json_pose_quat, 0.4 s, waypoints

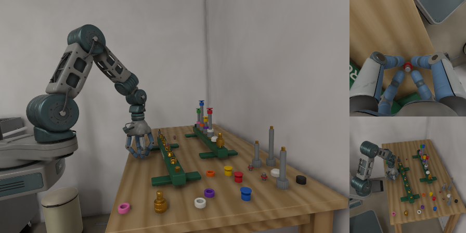R 488 73 848, 0 0 -100, 0 100 0, 28, tips 0 -23 157, 23 0 157, 0 23 157, -24 0 157. Base. Camera 312 -787 1150, 38 91 -16, 92 -39 -6
{"arm": {"position": [0.488, 0.073, 0.848], "rotation": [0.000, 0.000, -1.000, 0.000], "gripper": 0.028, "thumb": [0.000, -0.023, 0.157], "index": [0.023, 0.000, 0.157], "middle": [0.000, 0.023, 0.157], "ring": [-0.024, 0.000, 0.157]}, "base": [0.000, 0.000, 0.000]}

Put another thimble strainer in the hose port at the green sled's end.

{"arm": {"gripper": 0.011, "thumb": [0.000, -0.016, 0.157], "index": [0.016, 0.000, 0.157], "middle": [0.000, 0.016, 0.157], "ring": [-0.017, 0.000, 0.157]}}
